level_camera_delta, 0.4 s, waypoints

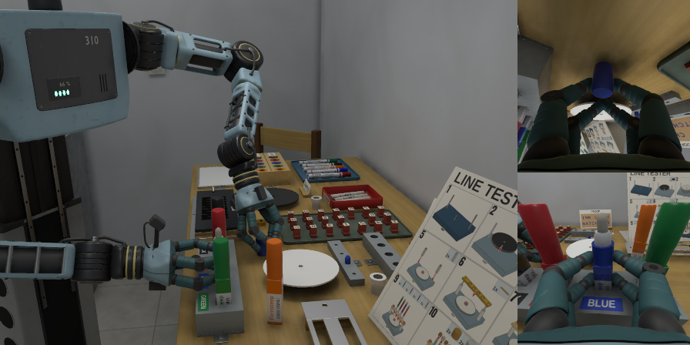R -86 405 769, 98 12 17, 17 0 -98, 19, tips 18 -18 130, 19 17 131, -19 16 130, -19 -18 131. L 8 449 944, 30 86 -41, 81 0 59, 17, tips 19 16 129, 19 -18 130, -19 -5 130, -19 5 130. Base. Camera 487, -1 29 96, 100 2 0

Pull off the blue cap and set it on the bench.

R500500500500500500485t501538478i500448449m500451447r500551445 L500503500500500500520t500515500i500487500m500480501r500521501 B500500500
